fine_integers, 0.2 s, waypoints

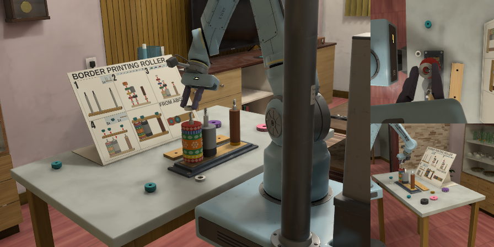R 415 9 193, -10 56 -82, 98 18 1, 27. Base. Camera -436 779 489, 71 -64 -30, -68 -73 -5
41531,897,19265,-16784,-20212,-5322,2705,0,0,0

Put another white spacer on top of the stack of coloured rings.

41191,530,17765,-16794,-20217,-5305,2331,0,-1,0
